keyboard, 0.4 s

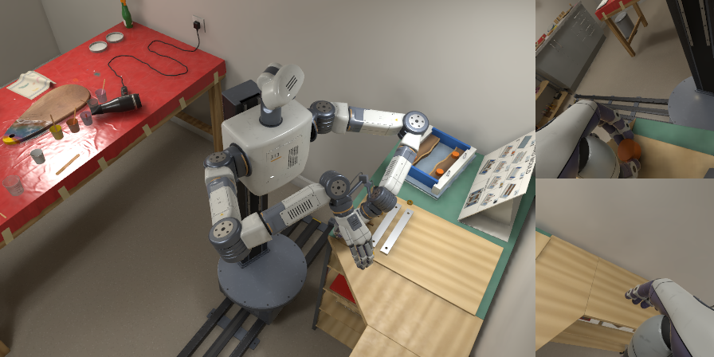R 263 1136 757, 0 100 0, 61 0 -80, 96, tips 15 -12 123, 21 106 124, 4 106 125, -13 107 122, -28 104 102. L 303 1425 1016, 0 100 0, 99 0 17, 24, tips 16 -27 124, 24 -66 125, 6 -66 125, -9 -40 63, -21 -40 57. Base. Camera 2296, 1 74 67, 100 -1 0

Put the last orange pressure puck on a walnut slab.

L> d31 r52 w34 q15 x15 index 0 1 0 ring 0 0 -3 little 0 0 -2
